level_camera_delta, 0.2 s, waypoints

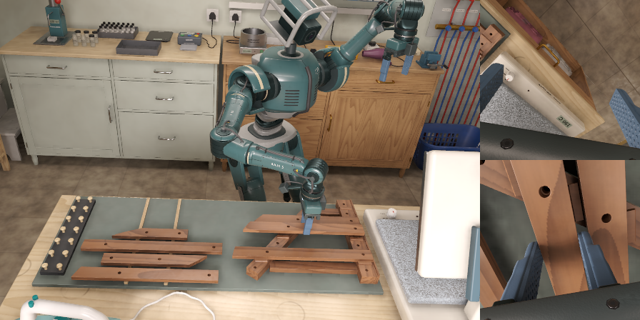R 253 881 985, 0 100 0, -2 0 100, 38. L 545 501 1331, 0 100 0, 81 0 59, 110. Base. Camera 952, 3 55 84, 100 -5 0

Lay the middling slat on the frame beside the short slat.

R500508500500500501498 L499500499500500500500 B500501500
